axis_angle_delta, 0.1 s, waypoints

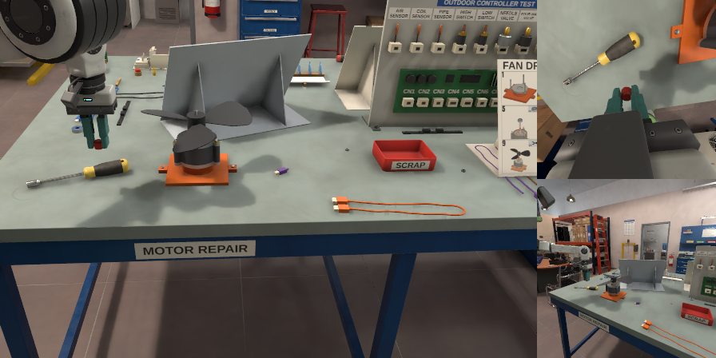R 696 176 1000, 0 -1 -100, 22 -98 1, 19. Base. Camera -205 -300 1479, 86 9 -51, 12 -99 4

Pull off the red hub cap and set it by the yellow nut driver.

position: -0.6 1.0 -2.6; rotation: 0.41 0.50 -0.76 0.6; gripper: 0.0
base: 0.0 0.0 0.0
